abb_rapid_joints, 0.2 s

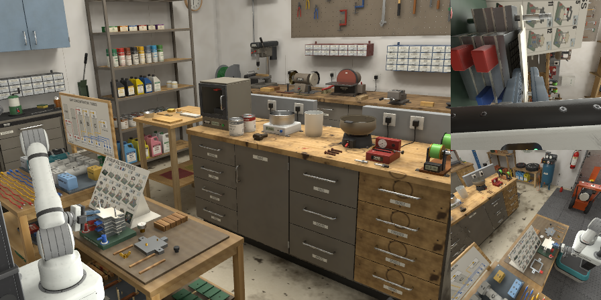R joints -72 36 142 -109 78 86, 375 307 141, 98 3 -20, 20 3 98, 13. Torso joints 418. Base. Camera -426 -1359 954, 68 68 -29, 70 -72 -5
MoveAbsJ [-72.3,35.6,142.1,-108.8,77.5,86.4], vmax, fine, tool0;
g_MoveTo 12.6;
Set_torso [417.8];
Set_base [0.0,0.0,0.0];

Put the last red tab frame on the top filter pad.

MoveAbsJ [-76.3,34.0,139.1,-100.8,75.8,84.9], vmax, fine, tool0;
Set_base [0.1,0.0,0.0];
